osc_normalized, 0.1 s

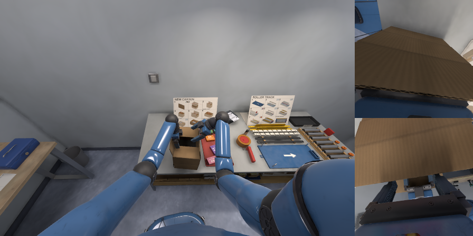R 565 -202 281, 16 63 -76, -97 24 -1, 94. L 583 -98 197, -3 -16 -99, 98 -20 0, 94. Base. Camera 110 -15 931, 69 -12 -72, -17 -99 0

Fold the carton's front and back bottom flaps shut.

[-0.044, -0.103, 0.050, -0.131, -0.050, -0.073, -1.00, 0.000, 0.000, 0.000, 0.000, 0.000, 0.000, -0.99, 0.000, 0.000, 0.000]
